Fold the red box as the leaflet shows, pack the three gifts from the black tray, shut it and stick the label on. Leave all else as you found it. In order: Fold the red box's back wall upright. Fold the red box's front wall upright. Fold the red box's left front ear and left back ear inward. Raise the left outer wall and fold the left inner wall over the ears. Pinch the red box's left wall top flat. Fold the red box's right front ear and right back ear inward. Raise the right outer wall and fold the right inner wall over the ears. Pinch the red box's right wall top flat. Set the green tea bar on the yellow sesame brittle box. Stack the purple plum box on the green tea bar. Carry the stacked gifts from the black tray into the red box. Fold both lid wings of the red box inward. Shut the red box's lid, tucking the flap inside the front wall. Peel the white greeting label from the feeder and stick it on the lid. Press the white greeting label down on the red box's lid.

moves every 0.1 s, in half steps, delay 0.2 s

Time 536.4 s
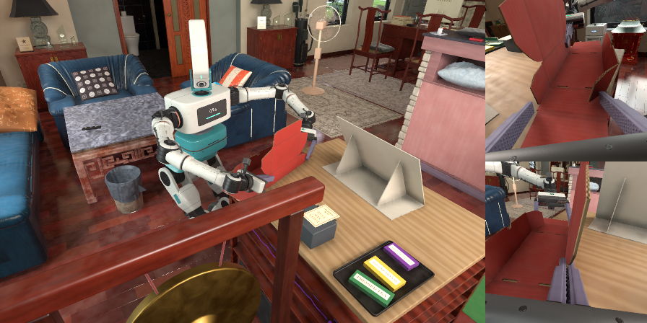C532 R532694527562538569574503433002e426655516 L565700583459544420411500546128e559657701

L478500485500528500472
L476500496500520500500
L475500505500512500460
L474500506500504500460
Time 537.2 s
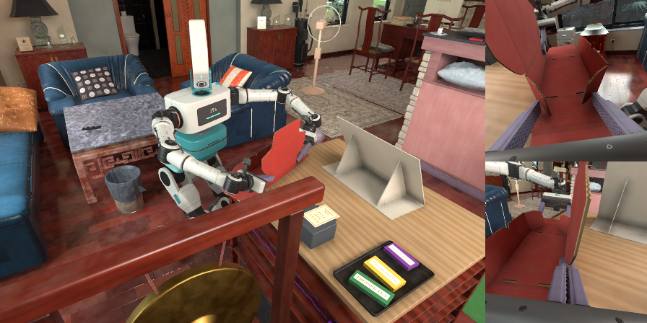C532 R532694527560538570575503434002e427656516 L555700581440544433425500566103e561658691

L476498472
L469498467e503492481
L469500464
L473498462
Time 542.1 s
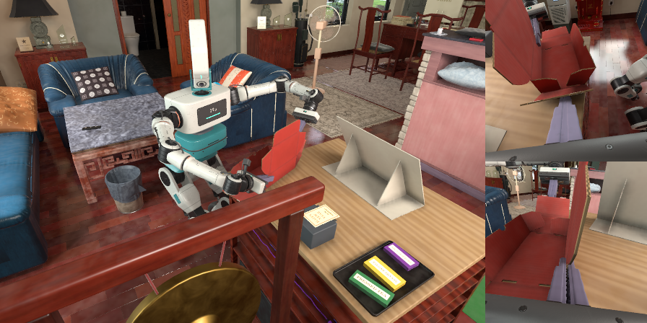C532 R532694527561537570575503434002e427655516 L562684593454569444430511570019e558644698

L487500498491512482500
L487500498491512482500e496490509
L485498497491512482500e496492509
L484498499491512482500
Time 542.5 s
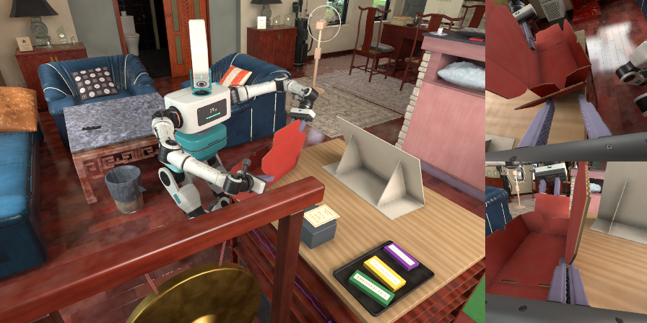C532 R532694527560537571575503434002e427655516 L559684593460571443438526575047e557643701

L486500500491512482500
L487500498492512483500
L485500497492510483540
L481502497497496486540
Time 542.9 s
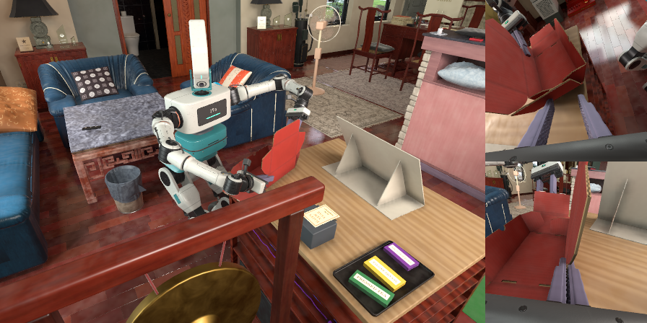C532 R532694527560537571575503434002e427656516 L555683593466573441451540578047e557643704

L479502495503484492540
L479504495503480495540
L482504495504478493540
L482504495504476493500
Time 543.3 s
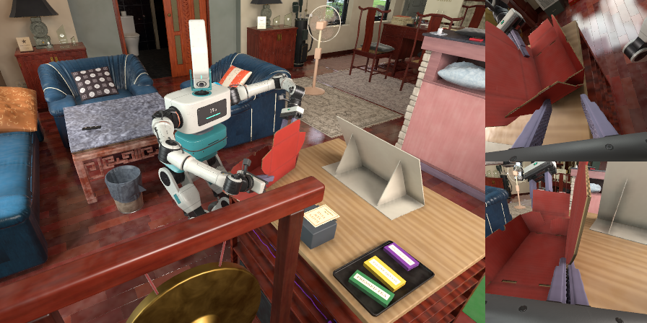C532 R532694527561537570575504434002e427655516 L551684592477575439447543573079e555642707

L479504495506478495500
L478506497506478495500
L480504494504478493507e497472491
L484504492506478492500
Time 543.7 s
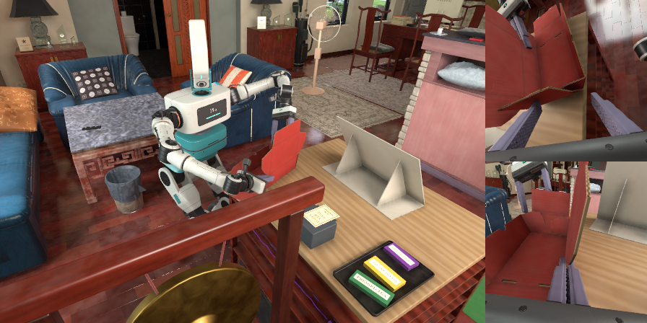C532 R532694527561537570575503434002e427655516 L547685591492579439437543564098e554639707

L488504489508478491500
L490504486508478491500
L490504486508480491500
L490504486508480491500
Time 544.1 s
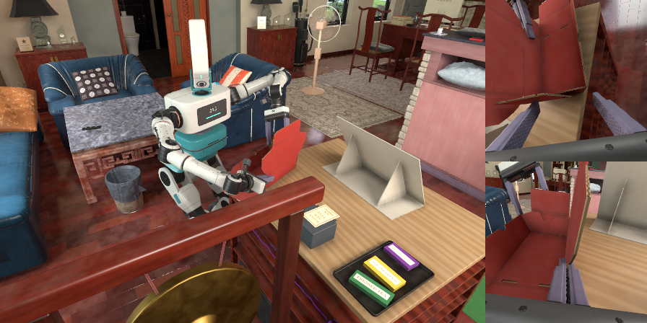C532 R532694527561537570575503434002e427655516 L543686588510582444429545554105e554631701

L489502488507478490500
L489502488507478490500
L492502487507480490474
L497504486502492482500e486468457
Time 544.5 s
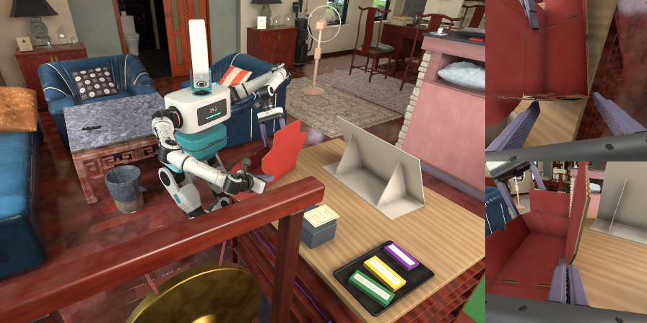C532 R532694527561537570575503434002e427655516 L541686586525584452424548544105e553623689

L506504485498502474500
L507500483495508472500
L507500483495510472480
L503502485500518483500
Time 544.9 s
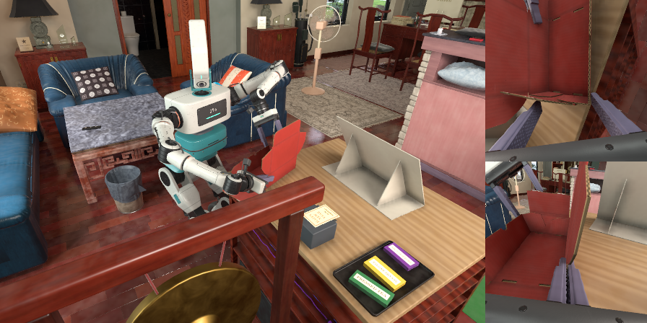C532 R532694527561537570575504434002e427655516 L542686583538578451433560543079e551617681

L498506489504524493500
L498508492507528497500
L497508493508528498500
L497506493508528498500e503506517
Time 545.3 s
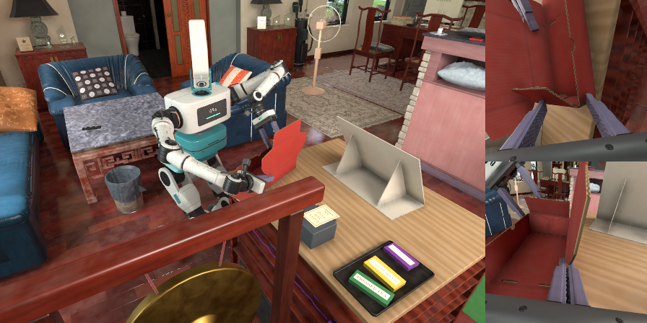C532 R532694527561537570574503433002e427655516 L542686581536576445448565555077e551618682

L497506493507526497500
L499504494504516498500
hold
hold
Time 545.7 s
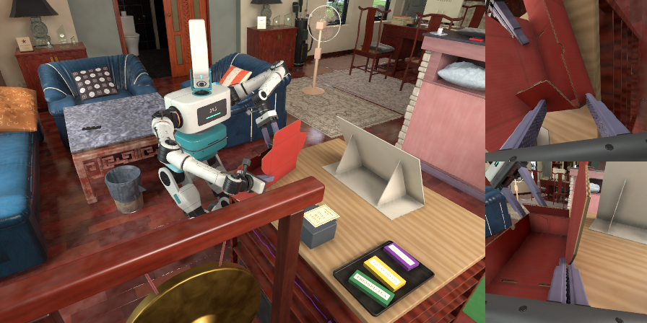C532 R532694527561537570574503433002e427655516 L541687580530577444457563565077e552619685

L501504496503512499500
L499506494508524498496
L499510494518526498500
L497514493526524498500
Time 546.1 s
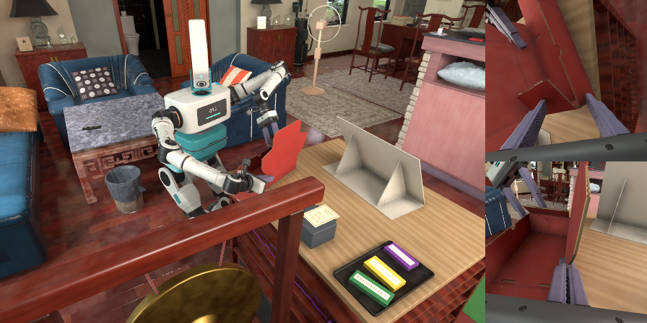C532 R532694527561537570574503433002e426655516 L541687580525579444463561570077e552620685

L496514492528524497500
L497516493529522496491
L501516496529514496500
L499514494529506496500
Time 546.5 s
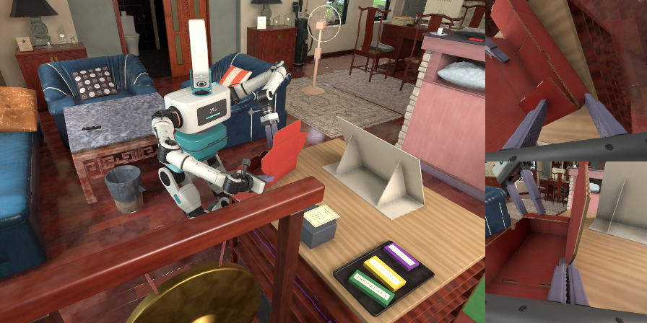C532 R532694526562537569574503433002e426655516 L540690579519589459478545587065e551618677

L499516497529502496500
L498518499531502497486
L501518503530500499500
L501516498526500501500
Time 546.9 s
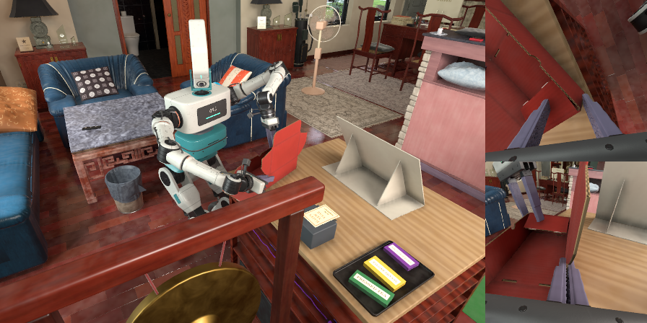C532 R532694526562537569574503432002e426655516 L540692580521596481481523596052e547615663

L501516503527498504500e479502445
L502518504527500504496
L505514503517512497500
L510512500504524493500
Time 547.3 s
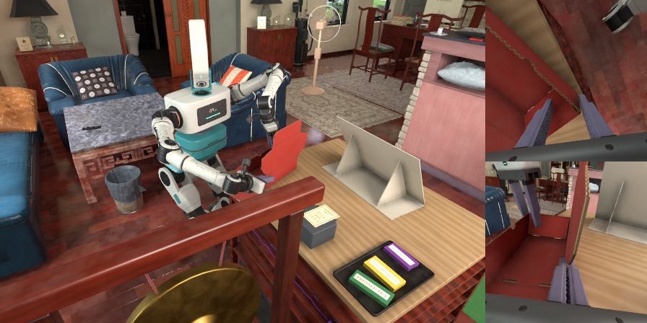C532 R532694526562537569574503432002e426655516 L539694580521598502481502598048e543615651

L511508498500528493500
L511508498500530493493
L511506495500526493500
L511506491497522493500
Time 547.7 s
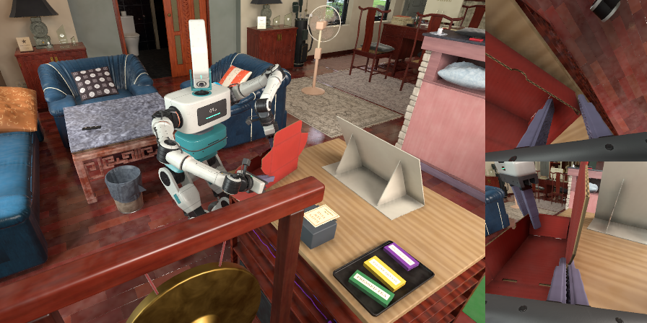C532 R532694526563537568573503432002e426655516 L541696581527596500501499600042e543616651

L511506488497520493500
L509506487499520494500
L509506487498520496500
L509506487496520495500
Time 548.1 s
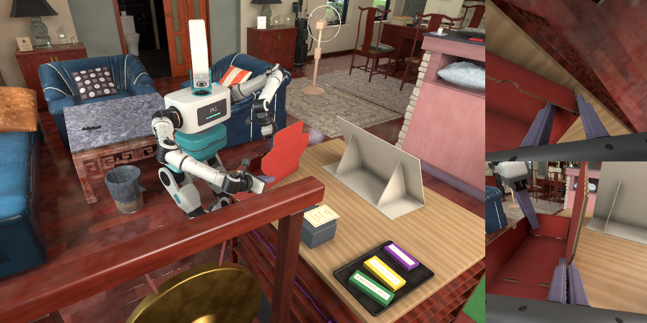C532 R532694525564537567572502431002e425655516 L542696580533594496516499599043e544616652

L507506486496520495500
L508506484496522495490
L508506484496524495490
L508508484496526495490
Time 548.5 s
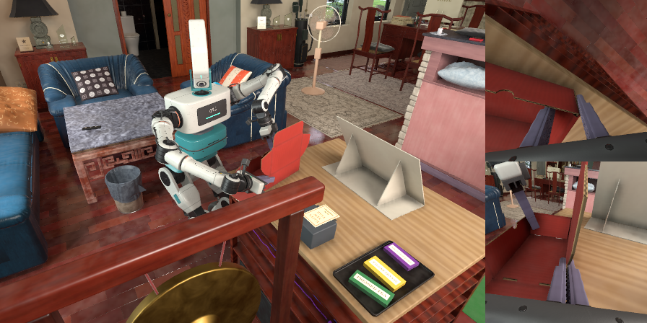C532 R532694525565537567571502430003e425655516 L544697579536593489532499595043e545616654

L507508483495528497500e507502514
L508510481495530497500
L505512479495534497500
L503514481495536497500
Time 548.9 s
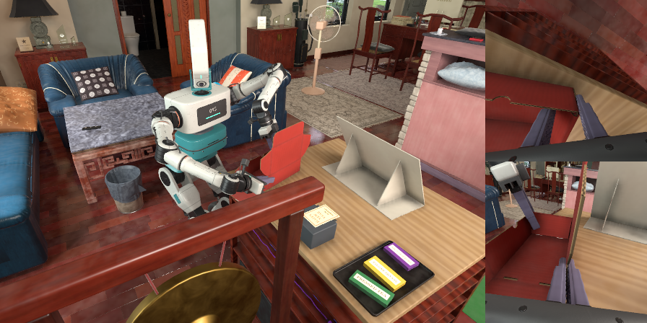C532 R532694524565537566571502429003e424655515 L546697577537591482546499589041e546616657

L505518479493538496500
L503522478495538497505
L502532479497526498500
L506536485498510499490
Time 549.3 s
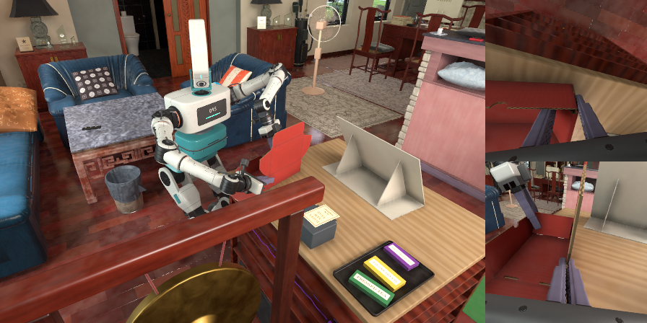C532 R532694524565537566571502430003e424655516 L547698576535590472563499578039e549618662

L509522497500502500494
L510510507500500500488
R498508513502496501500 L514498512
L519496515501498498490
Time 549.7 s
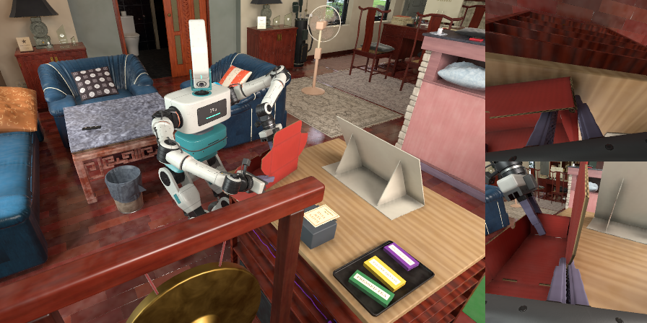C532 R532694526562538569573503432002e426655516 L548702575533589469567501574030e550621663

L514496512501498498487
L507498504504498498490
L503500499504498498491
L502502497501498498493
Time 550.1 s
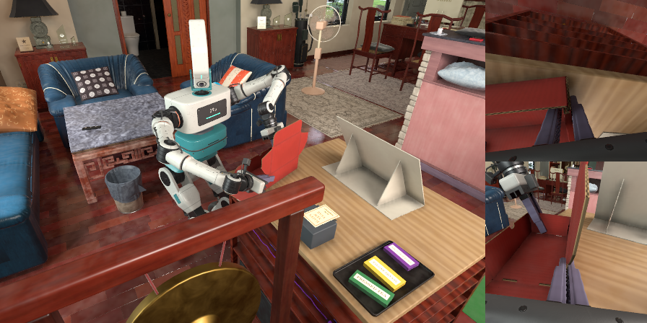C532 R532694527563537569573503432002e426655516 L550701577534589469567501574015e551621665

L501504496500498500495
L501504496500498500495
hold
hold
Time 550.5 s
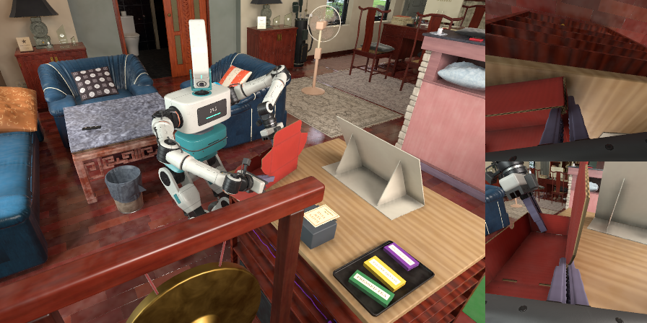C532 R532694526562538569573503432002e426655516 L550702577534589469567500574009e551621665

hold
R497508508502496501532 L503502495500496500508
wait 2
L501502498
R501498503
hold
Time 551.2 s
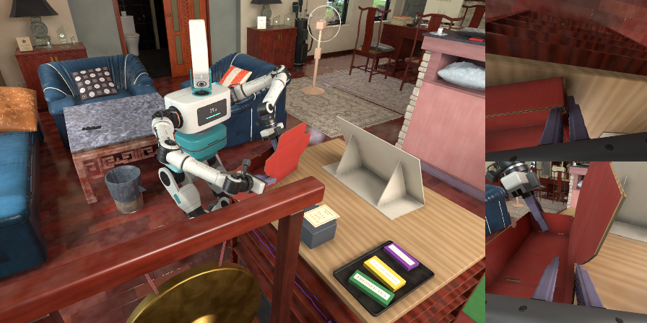C532 R532695527561538570574503433034e426655516 L550702576534589470566500575009e551621664

R491496492
R473492472
R458488455
R454488450
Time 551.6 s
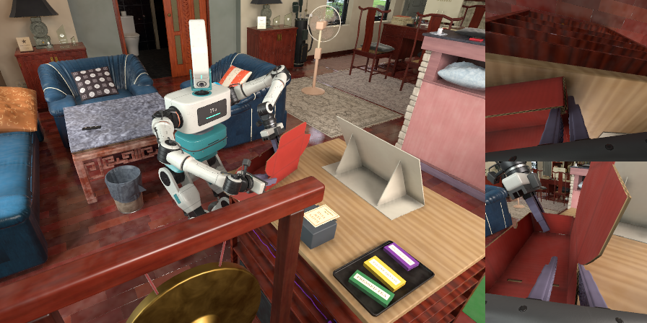C532 R530695526561538570575503433034e425655516 L550702576534589470566500575009e551621665

R454484457497500501497
R452480467491500499500
R448470484479502495500
R442460504466502494497e395440494
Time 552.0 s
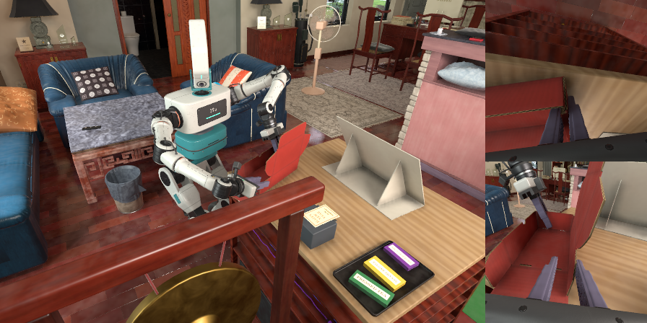C532 R520691516561539569574502433034e418654514 L550702576534589469567500575009e551621665

R444454525454494493500
R456456540443482491497
R472464551439466490500
R490474558440450493497
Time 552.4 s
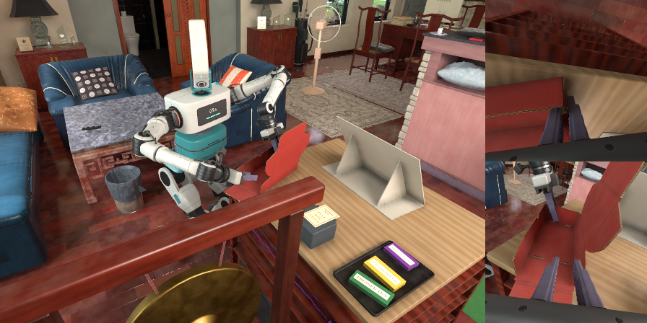C532 R507681519562557555576473441025e398641514 L550702576534589470566500575009e551621665

R506484562438440494500
R523488562440434493497e563452514
R545490562440434488500e579452520
R569494562442434482497e590460525
